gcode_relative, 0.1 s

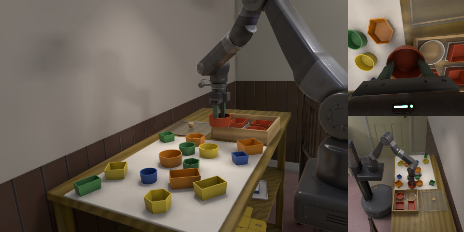R 549 -290 939, 0 0 -100, 3 -100 0, 67. Base. Camera 70 786 1243, 54 -81 -24, -84 -54 -6

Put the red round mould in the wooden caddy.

G91 G1 X-2.2 Y-22.6 Z-1.2 A0.0 B0.0 C0.0 S68.2
